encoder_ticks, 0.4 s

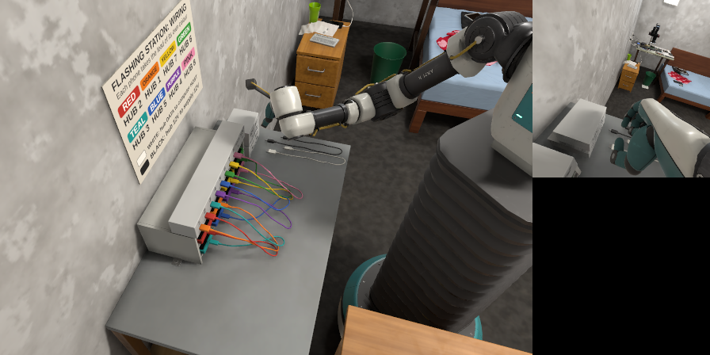R joints 11 34 92 -9 -115 135, 362 -562 967, 25 -30 -92, -77 -64 0, 10, tips 17 29 106, 17 65 108, 6 43 74, -10 40 66, -21 39 59. Torso joints 438. Base. Camera 825 232 1768, -33 -56 -76, -86 50 0
2168,2430,3090,1940,745,3580,10,17,29,106,17,65,108,6,43,74,-10,40,66,-21,39,59,438,0,0,2048

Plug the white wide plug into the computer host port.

2168,2427,3093,1936,742,3579,11,17,28,106,17,65,108,6,43,74,-10,40,66,-21,39,59,438,10,-11,1966
